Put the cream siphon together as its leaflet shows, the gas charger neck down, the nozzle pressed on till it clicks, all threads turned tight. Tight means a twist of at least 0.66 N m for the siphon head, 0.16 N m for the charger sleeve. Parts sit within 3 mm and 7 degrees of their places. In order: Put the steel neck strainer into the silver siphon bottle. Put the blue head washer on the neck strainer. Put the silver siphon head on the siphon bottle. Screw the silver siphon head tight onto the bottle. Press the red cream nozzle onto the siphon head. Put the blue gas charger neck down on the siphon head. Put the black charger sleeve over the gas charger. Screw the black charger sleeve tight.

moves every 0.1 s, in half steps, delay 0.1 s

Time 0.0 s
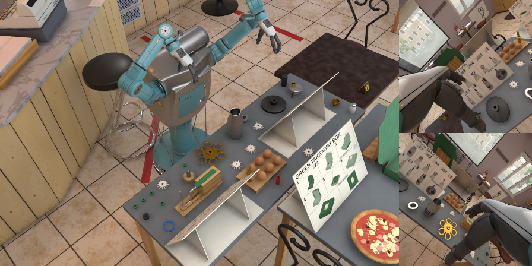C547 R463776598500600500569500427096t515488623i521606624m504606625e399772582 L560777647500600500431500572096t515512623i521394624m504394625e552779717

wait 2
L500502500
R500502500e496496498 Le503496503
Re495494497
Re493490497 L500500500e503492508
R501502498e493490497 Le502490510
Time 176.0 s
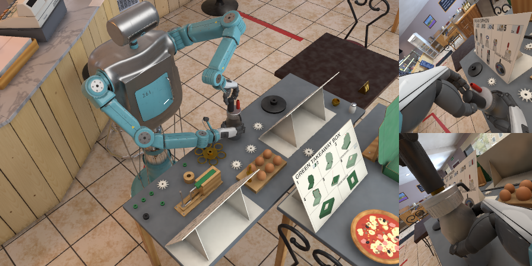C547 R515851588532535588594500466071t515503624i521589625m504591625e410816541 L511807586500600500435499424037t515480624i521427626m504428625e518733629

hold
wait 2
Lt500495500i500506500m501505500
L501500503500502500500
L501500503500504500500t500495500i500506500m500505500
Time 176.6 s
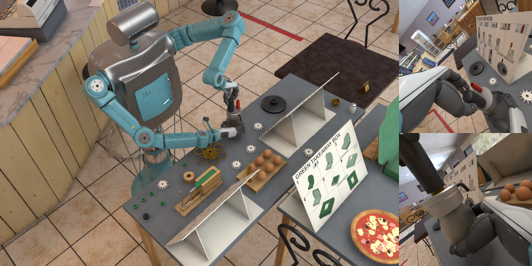C547 R515851588532535588594500466071t515503624i521589625m504591625e410816541 L512807586500600500437500423035t515479624i521428626m504429625e517733629

L500500500500504500500t500496500i500506500m500505500
L500500500500504500500t500501500i500501500m500505500
L500500500500506500500m500505500
L500500500500510500500t500498500i500504499m500501500
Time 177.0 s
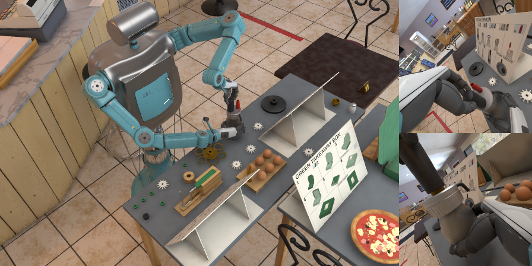C547 R515851588532535588594500466071t515503624i521589625m504591625e410816541 L512807587500600500435500424027t515476625i521433626m504435626e518733629

L500500500500516500500t500490498i500508498m500501499
L500500500500528500500t501486497i500510497m500502498e499490511
L501500498500542500500t500487497
L500500500500564500500i499510498m500503499
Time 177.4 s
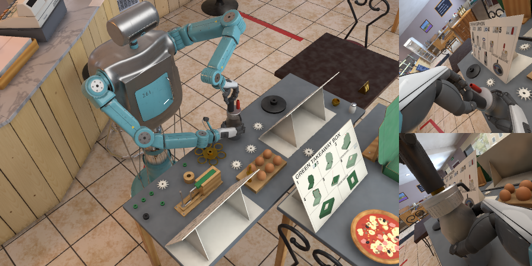C547 R515851588532535588594500466071t515503624i521589625m504591625e410816541 L512807587500600500426500433025t516475624i522434626m504436625e518732630

L500500500500582500500
L500500500500592500500e509496566
L498500499500590500500t500486497i499511497
L497500501500574500500t501485496i499512496
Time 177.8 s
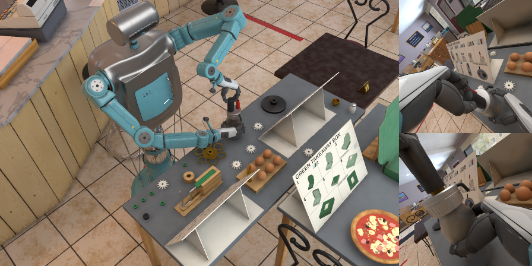C547 R515851588532535588594500466071t515503624i521589625m504591625e410816541 L512807586500600500402500480025t516475624i521434626m504437625e519731640

L499500502500554500500t501483496i499513496m500504498
L499500502499530502500
Lt500484496
L500500500t500487497i500512497m501503499
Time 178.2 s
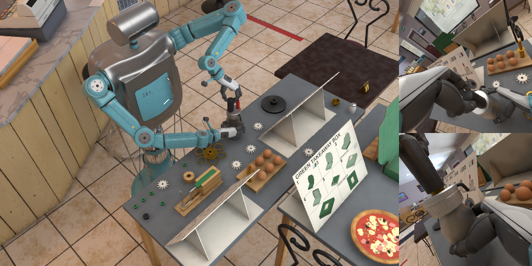C547 R515851588532535588594500466071t515503624i521589625m504591625e410816541 L512807586500600500402500521024t516474624i521434626m504437625e520733651

Lt500489497i500510497
hold
L499500502500498500500t500494499i499505499m500501500
Lt500499500i499500500m499500500
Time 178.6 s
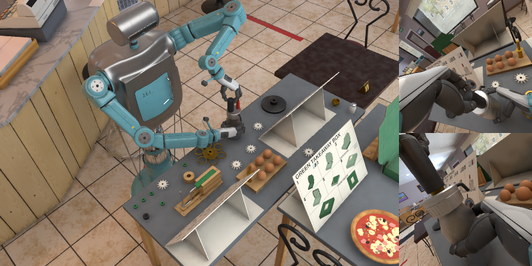C547 R515851588532535588594500466071t515503624i521589625m504591625e410816541 L512807586499600500402500521024t516475624i522434626m504436625e520733652

L498500499500494500500t500501500i500499500m499499500
Rt501533497 L498500499500490500500t500501500i500499500m500498500
L500500500500478500500t500502500i500499500e497490474
L500500500500462500500t500503500i500498500m500498500
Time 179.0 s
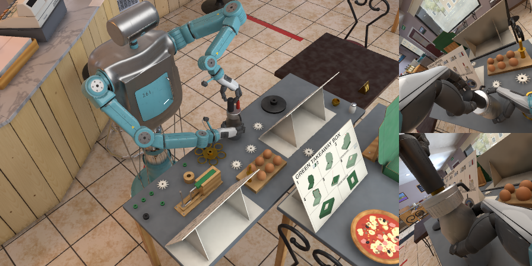C547 R515851588532535588594500466071t515503624i521589625m504591625e410816541 L511807586500600500401500517028t516476624i522432626m503435625e520733650

L500500500500442500500t500505500i499493499m500494500
L501502498500422500500t500503500i500495499m500494500e491494430
L501502498500410500500t500501500i500497499
L500500500503408499500
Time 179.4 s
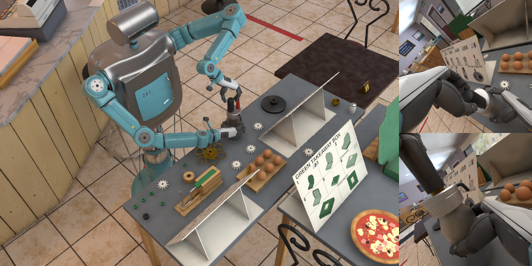C547 R515851588532535588594500466071t515503624i521589625m504591625e410815541 L512807587499600499402499478037t516480624i521427626m504429625e519731640

L500500500503418499500i500501500
L500500500500434500500m500499500
L500500500500458500500e495500482
L500500500500482500500
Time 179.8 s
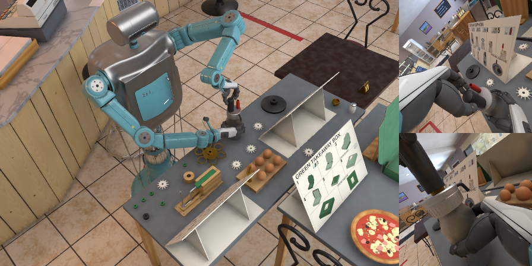C547 R515851588532535588594500466071t515503624i521589625m504591625e410815541 L512807586500600500431500428037t516480624i521427625m504428625e518733630

hold
L500500500500500500500
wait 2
L500500500500502500500t500495500i500505500m500505500
hold
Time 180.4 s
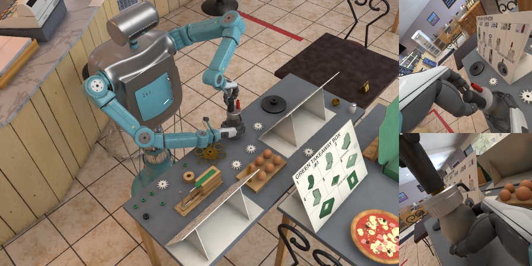C547 R515851588532535588594500466071t515503624i521589625m504591625e410815541 L512807586500600500437500422037t516479624i521427625m504427625e517732628

L501500498500504500500t500495500i500505500m500505500
L501500498500504500500t499495500i500505500m500505500
L500500500500504500500t500501500i500502500m500505500
L500500500500506500500i499500500m500505500
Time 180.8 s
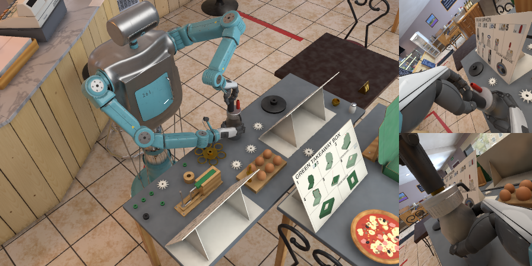C547 R515851588532535588594500466071t515503624i521589625m504591625e410815541 L512807586500600500435500424027t515475625i521432626m504434626e517732628

L500500500500510500500m500506500
L500500500500516500500t500492498i500505499m500501499
L500502500500528500500t500487497i500508498m501502498
L500502500500542500500t500490498i500506498
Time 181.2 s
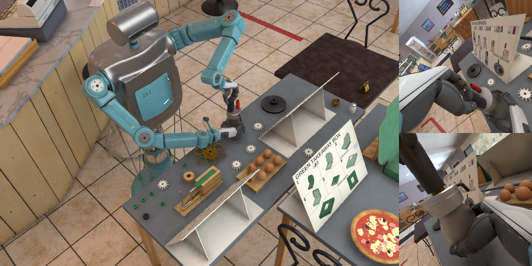C547 R515851588532535588594500466071t515503624i521589625m504591625e410815541 L512807586500600500428500430026t516475624i521433626m504436626e517732629

L500500500500564500500t500491499i500507499
L500500500500582500500t500489498i500507498m500504499
L500500500500590500500t500488497i500509498e509492566
L500500500500590500500t500486496m500505498
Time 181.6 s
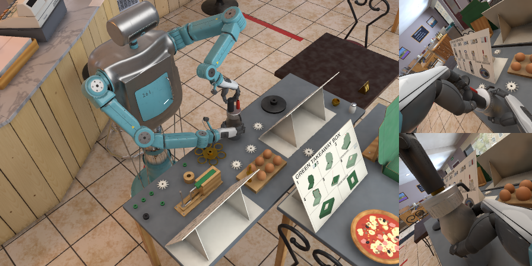C547 R515851588532535588594500466071t515503624i521589625m504591625e410815541 L512807586500600500404500472025t516474624i521434625m504436625e519732636

L500500500500574500500t500484496i499510497
L500500500500554500500i499511497
L500500500500530500500
Lt501484496
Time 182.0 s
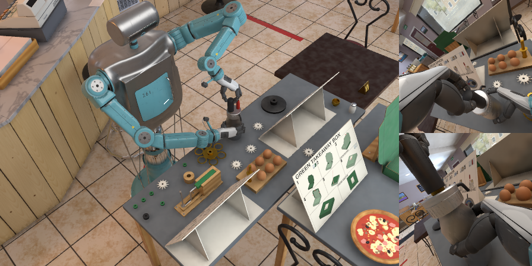C547 R515851588532535588594500466071t515503624i521589625m504591625e410816540 L512807586500600500402500519024t516474624i521434625m504436625e520733649

hold
hold
L500500500499498502500t500492498i500506498m500503499
L500500500499496502500t499500500i500501500m500501500
L500500500500492500500t500501500i500499500m500499500
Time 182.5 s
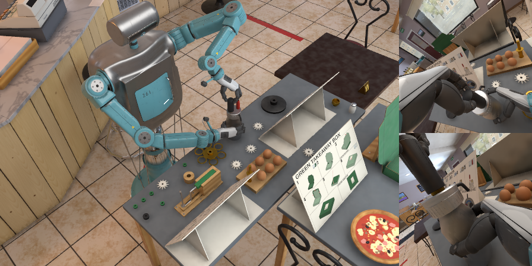C547 R515851588532535588594500466071t515503624i521589625m504591625e410816541 L512807586500600500402500521024t516474624i521434625m504436625e520733651

L500500500500486500500t500501500i500498500m500498500
L500500500500470500500t500502500i500498500m500497500e495488467
L500500500500450500500t500503500i500497500m500497500
L500500500500430500500t500505500i500496500m500493500
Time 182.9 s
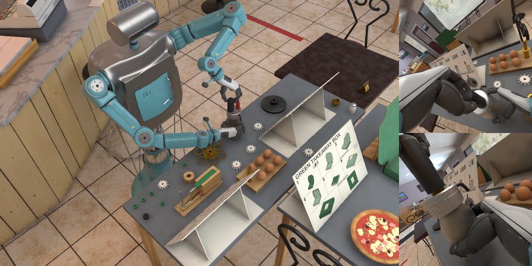C547 R515851588532535588594500466071t515503624i521589625m504591625e410816541 L512807586500600500400500510029t515476624i522431625m504434625e520732648

L500500500502416501500t500503500
Rt503534497i500478498m500488499 L501500498502410501500t500501500e489500433
L498500499500410500500
L498500499500426500500
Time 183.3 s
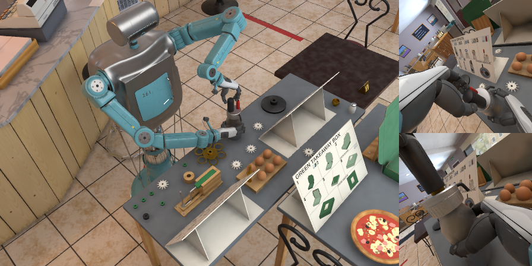C547 R515851588532535588594500466071t515503624i521589625m504591625e410816541 L512807586499600500411499455038t515480624i522427626m504427625e519732634

L500500500500446500500i499500500
L502500501500470500500
hold
hold
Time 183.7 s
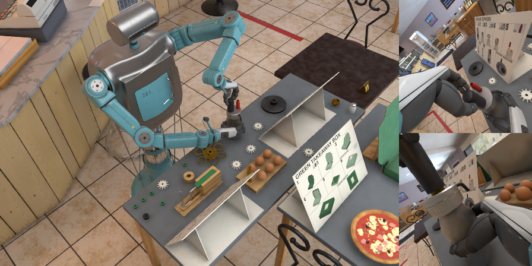C547 R515851588532535588594500466071t515503624i521589625m504591625e410816541 L512807586499600499436499423037t515479624i521427625m504427625e518733629

hold
hold
Lt500495500i500505500m500505500
L500500500500502500500
L500500500500504500500t500495500i500506500m500505500
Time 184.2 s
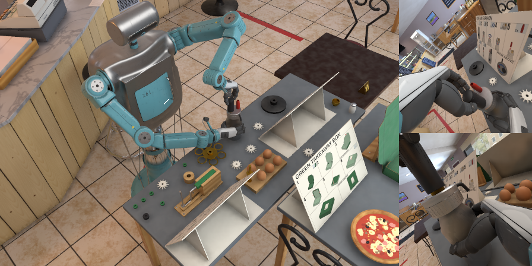C547 R515851588532535588594500466071t515503624i521589625m504591625e410815541 L512807586499600499437499423036t515479624i521428626m504428625e518733629

L500500500500504500500t500496500i500506500m500505500
L500500500500504500500t500501500i500501500m500505500
L500500500500506500500m500505500
L500500500500510500500m500503500
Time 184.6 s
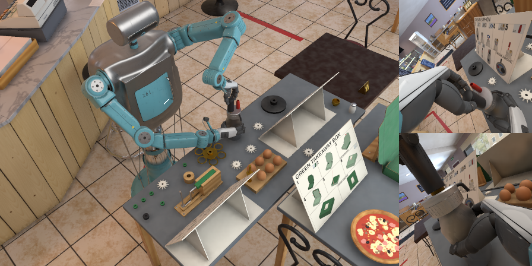C547 R515851588532535588594500466071t515503624i521589625m504591625e410815541 L512807586499600500434499425028t516476625i521432626m504435626e518733629

L500500500500516500500t500492498i500507498m501501499
L500500500500528500500t500486497i500510498m501502499
L500500500500542500500t500488498i500508499e501490518
L500500500500564500500t500488497i500508498
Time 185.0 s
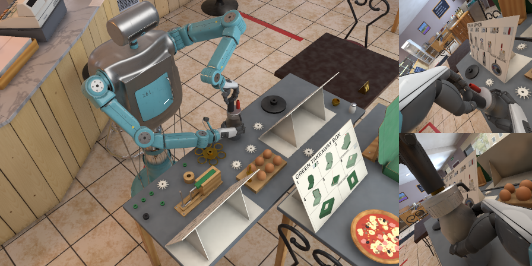C547 R515851588532535588594500466071t515503625i521589625m504591625e410816541 L512807586499600500423499436025t516475624i521434626m504436625e518733631

L500500500500582500500t500488497i499509497m500503498
L500500500498592499500m500504498e509498566
L500500500498590499500t500486497i499510497
L500500500500574500500t501484496i500511497
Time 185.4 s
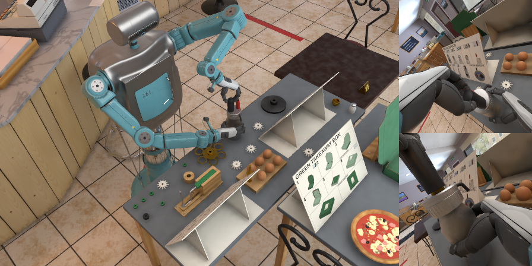C547 R515851588532535588594500466071t515503625i521589625m504591625e410816541 L512807586500600500401500488025t516474624i521434625m504436625e519732640

L499500502500554500500m500505498
L500500500500530500500t501484496
hold
hold
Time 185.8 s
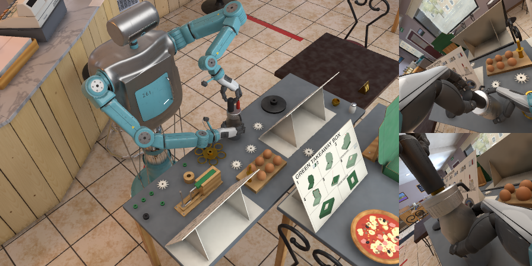C547 R515851588532535588594500466071t515503625i521589625m504591625e410816540 L512807586500600500402500521024t516474624i522434625m504436625e521734651

hold
L500498500500496500500t500492498i499506498m500502499
L500500500500494500500t501500500i500501500m500501500
L500500500500492500500t500501500i500499500m500499500
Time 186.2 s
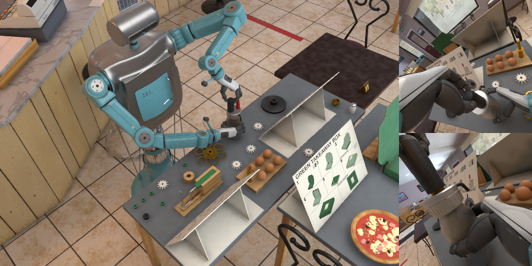C547 R515851588532535588594500466071t515503625i521589625m504591625e410816541 L512807586500600500402500520025t516474624i521434625m504436625e521734651

L499500502500488500500t500501500i500498500m500498500
L499500502500470500500t500502500i500498500m500497500e495488467
L500500500500452500500t500502500i500497500m500497500
L500500500500430500500t500504500i500495500m500494500
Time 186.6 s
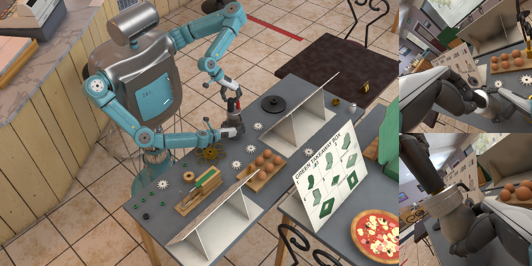C547 R515851588532535588594500466071t515503625i521589625m504591625e410816541 L512807587500600500400500505030t516477624i522431626m504433625e520733648

L500500500500416500500t500503500i500496500e489496429
L498500499500408500500t500501500
L498498499502410501500
L500500500502426501500m501499500
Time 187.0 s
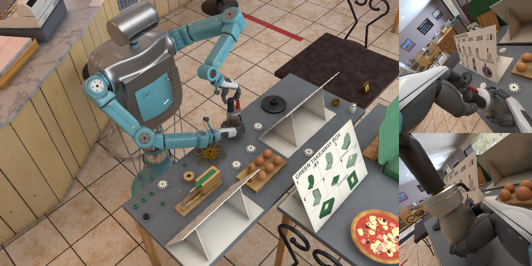C547 R515851588532535588594500466071t515503625i521589625m504591625e410816540 L512807586500600499411499455037t515479624i522427626m504428625e519732635

L500500500500446500500
L500500500500470500500
hold
hold
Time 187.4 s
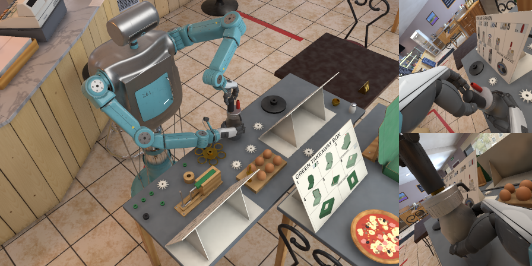C547 R515851588532535588594500466071t515503625i521589625m504591625e410816540 L512807586499600500437499422037t516479624i522427626m504427625e518734629

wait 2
L500500500500502500500t500495500i499506500m500505500
hold
L502500501500504500500t499495500i500506500
L502500501500504500500t499499500i500506500m500505500
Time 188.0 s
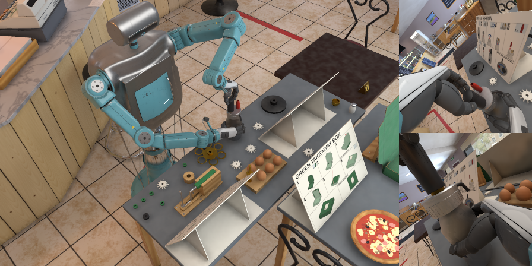C547 R515851588532535588594500466071t515503625i521589625m504591625e410816540 L512807586499600500436499423030t516476624i521431626m505431625e518734629

L500500500500504500500t500501500i500501500
L500500500500506500500m500505500
L500500500500510500500m500505500
L500500500500516500500t500493499i500507499m500501500
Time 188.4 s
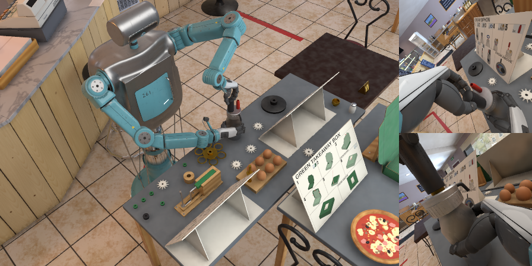C547 R515851588532535588594500466071t515503625i521589625m504591625e410816540 L512807586499600500434499425028t515477625i521433626m505435625e518734629

L498500499500528500500t500487498i500510498m500501499e498490508
L498500499500542500500
L500500500498564499500t500488497m500503498
L500500500498582499500i499509497
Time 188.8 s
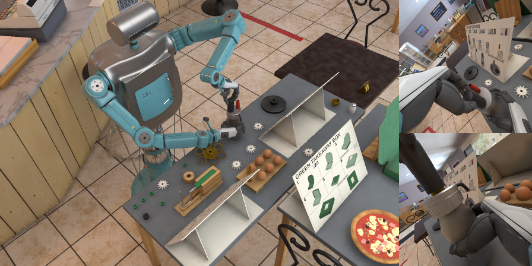C547 R515851588532535588594500466071t515503625i521589625m504591625e410816541 L512807586499600500421499439025t516475625i521434626m504435625e518732631

L499500502500592500500e509496566
L499500502500590500500t500487497i499510497
L500500500500574500500t500485496i500511497m500504499
L500500500500554500500t500484496i500512497
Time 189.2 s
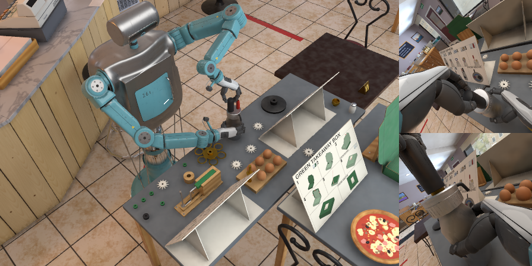C547 R515851588532535588594500466071t515503625i521589625m504591625e410816541 L512807586499600500400499496025t516475624i521435626m504436625e520732644

L500500500500530500500
hold
hold
hold
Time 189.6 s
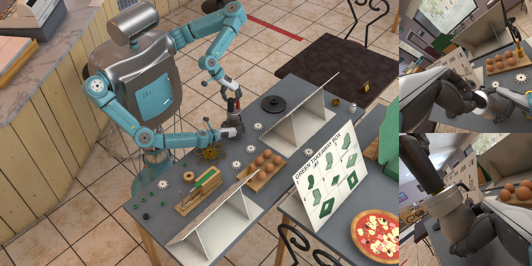C547 R515851588532535588594500466071t515503625i521589625m504591625e410816541 L512807586500600500402500522024t516474624i522435626m504436625e521734652

L499500502500496500500t500492498i499506498m500502499
L499500502500494500500t501500500i500501500m500501500
L500500500500492500500t500501500i500499500m500499500
L500500500500488500500t500501500i500498500m500498500e498492486
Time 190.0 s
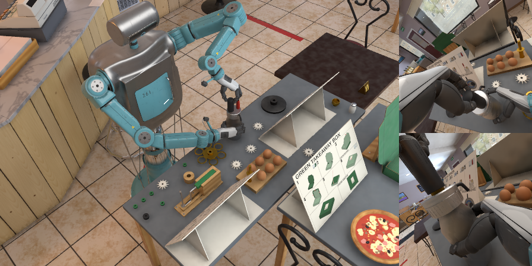C547 R515851588532535588594500466071t515503625i521589625m504591625e410816541 L512807586500600500402500520025t515475624i522434626m504435625e521734651

L500500500500470500500t500502500i500498500m500497500
L500500500500452500500t500503500i500498500m500497500
L500500500500430500500t500505500i500493499m500494500e493492435
L500500500500416500500t500503500i499495499
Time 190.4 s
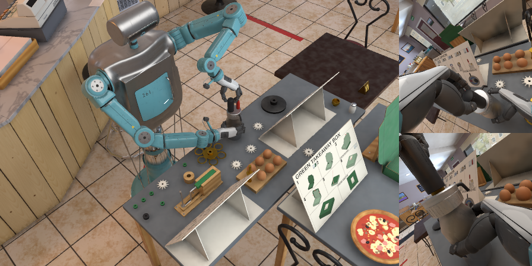C547 R515851588532535588594500466071t515503625i521589625m504591625e410815541 L512807586500600500400500499031t515477624i522431626m504432625e520733645

L498500499500408500500t500501500m500496500
L498502499500410500500i499500500e490506445
L500500500500426500500t500499500
L500500500500446500500
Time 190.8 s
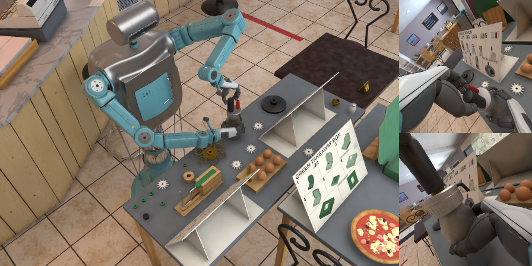C547 R515851588532535588594500466071t515503625i521589625m504591625e410816541 L512807586500600499419499441038t515480624i521427625m504427625e518733632

L500500500500470500500
hold
hold
hold
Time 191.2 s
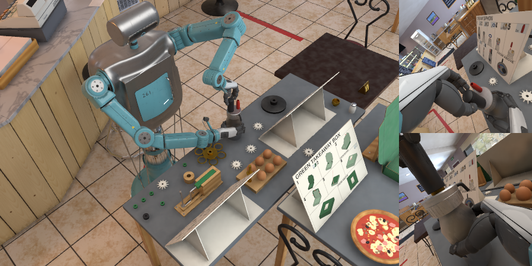C547 R515851588532535588594500466071t515503625i521589625m504591625e410816540 L512807586500600499437499422037t515479624i521427625m504427625e518734629

hold
L500500500500502500500t500495500i500505500m500505500
hold
L502500501500504500500t500495500i500505500m500505500
L502500501500504500500t500495500i500505500m500505500
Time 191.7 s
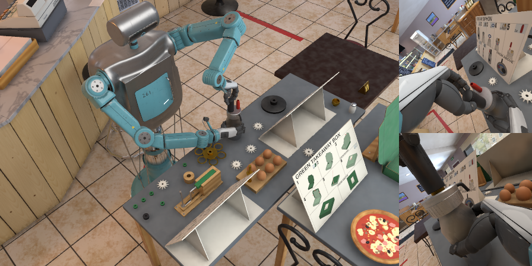C547 R515851588532535588594500466071t515503625i521589625m504591625e410816540 L512807586500600499436500423030t516476625i521431625m504431625e518734629

L500500500500504500500t500501500i500505500m500505500
L500500500500506500500i500501500m500505500
L500500500500510500500t500498500i500502500m500501500
L500500500500516500500t500490498i500504499m500501499
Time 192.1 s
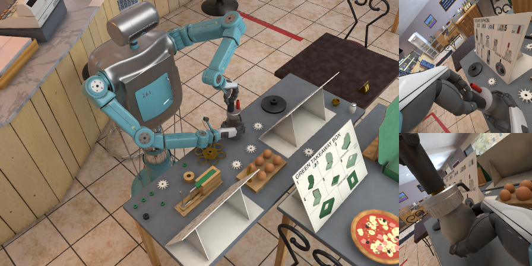C547 R515851588532535588594500466071t515503625i521589625m504591625e410816540 L512807586500600499433500426028t516477625i521433626m504436626e518734629

L500500500500528500500t500484497i500508498m500502499
L500500500500542500500t500486497
L500500500500564500500i500509498m500504499e505490533
L500500500500582500500
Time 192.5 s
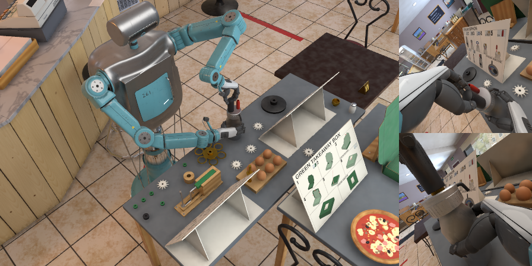C547 R515851588532535588594500466071t515503625i521589625m504591625e410816540 L512807586500600500417500444025t516474625i521434626m504435626e518733632

L499500502500590500500m501504498
L499500502500590500500t500485496i499510497m501504498e509502577
L500500500500574500500t501483496i499511497m501505498
L500500500498554499500t501483495
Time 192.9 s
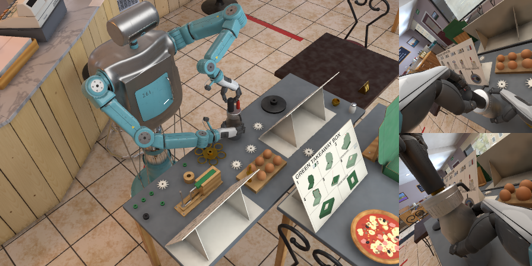C547 R515851588532535588594500466071t515503625i521589625m504591625e410816541 L512807586500600500400500503024t516474625i522434626m504436625e520732644

L500500500498530499500
hold
hold
hold
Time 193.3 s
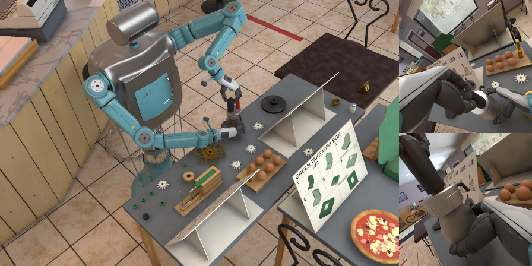C547 R515851588532535588594500466071t515503625i521589625m504591625e410816540 L512808586500600499402500522024t516474624i522434626m504436625e521734652

L500500500502498501500t500492498i499506498m500503499
L500500500502496501500t500500501i500500501m500501500
L500500500500492500500t500501500i500499500m500499500
L499500502500486500500t500501500i500498500m500498500
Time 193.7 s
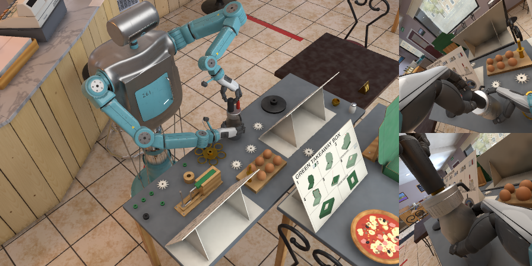C547 R515851588532535588594500466071t515503625i521589625m504591625e410816540 L512807586500600500402500520026t516475625i521433626m504435626e521734651

L499500502500470500500t500501499i500498499m500497499
L500500500500452500500t500502500i500497500m500497500e495488449
L501500498500430500500t500505500i500494500m500494500
L501500498502414501500t500503500i500495500
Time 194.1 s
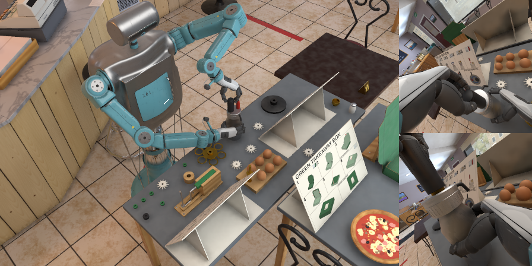C547 R515851588532535588594500466071t515503625i521589625m504591625e410816541 L512807586500600500400500494031t516477625i522430626m504432625e520733645

L500500500502408501500i500497500e489502433
L500500500502412501500
L500498500500426500500i499501500
L500500500500446500500e491498472
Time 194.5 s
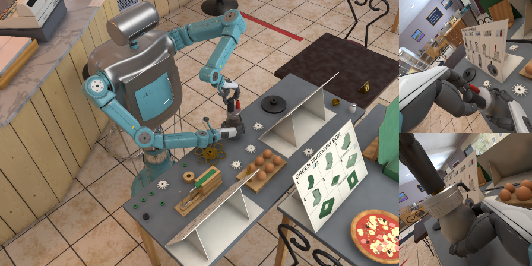C547 R515851588532535588594500466071t515503625i521589625m504591625e410816541 L512807586499600500423500436038t515479624i522426626m504428625e518733632

L500500500500470500500
hold
hold
hold
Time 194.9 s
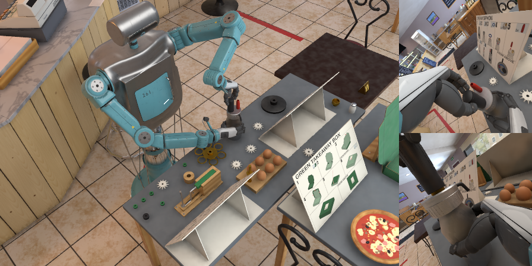C547 R515851588532535588594500466071t515503625i521589625m504591625e410815541 L512807586499600500437500422037t515480624i521427626m504428625e517733629

hold
Lt500495500i500507500m500505500
L498500499500502500500
L497500501500504500500t500495500i500507499m500505500
L498500499500504500500t500495500i500505499m500505500
L500500500500504500500t499500500i500502499m500505500
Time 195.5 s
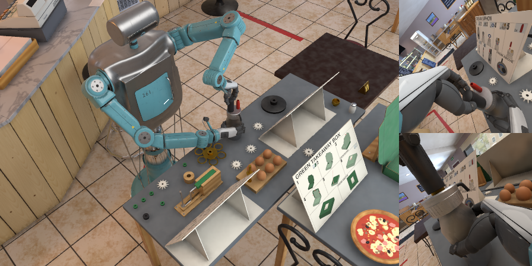C547 R515851588532535588594500466071t515503625i521589625m504591625e410815541 L512807586499600500436500423029t516476625i521432626m504432625e517733629

L500500500500506500500m500505500
L500500500500510500500t500495499i500504499m500501499
L500500500500516500500t500488498i500507499m500501499
L500500500500528500500t500486497i500509498m500502499
